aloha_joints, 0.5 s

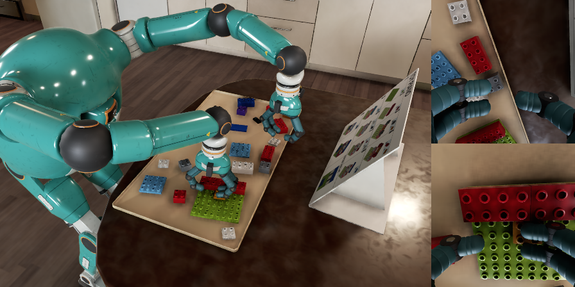R joints 126 45 -94 89 104 -77 55, 529 -44 24, -6 -2 -100, 97 22 -6, 35, tips 0 -27 129, 12 25 130, -12 25 130. L joints 133 49 -97 60 -68 85 17, 655 155 117, 0 0 -100, 94 -34 0, 23, tips 0 21 129, 12 -20 131, -12 -20 130. Torso joints 325. Base. Camera 832 -648 722, -34 71 -62, 90 43 0
[2.314, 0.853, -1.701, 1.051, -1.194, 1.491, 0.300, 0.18, 0.000, 0.021, 0.129, 0.012, -0.020, 0.131, -0.012, -0.020, 0.130, 2.207, 0.781, -1.641, 1.545, 1.815, -1.352, 0.962, 0.28, 0.000, -0.027, 0.129, 0.012, 0.025, 0.130, -0.012, 0.025, 0.130, 0.325, 0.000, 0.000, 0.000]

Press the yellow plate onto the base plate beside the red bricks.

[2.313, 0.850, -1.701, 1.046, -1.194, 1.492, 0.297, 0.19, 0.000, 0.021, 0.129, 0.012, -0.020, 0.131, -0.012, -0.020, 0.130, 2.182, 0.770, -1.649, 1.541, 1.796, -1.334, 0.964, 0.30, 0.000, -0.027, 0.129, 0.012, 0.028, 0.132, -0.012, 0.028, 0.132, 0.325, 0.000, 0.000, 0.000]
